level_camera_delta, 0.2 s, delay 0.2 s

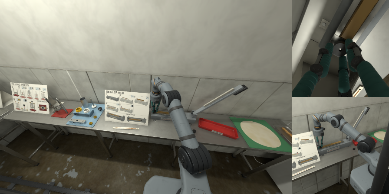R 85 680 647, 0 100 -1, 91 0 -42, 28. Camera 774, 0 63 78, 100 0 0

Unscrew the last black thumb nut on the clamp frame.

R501500500501555503515
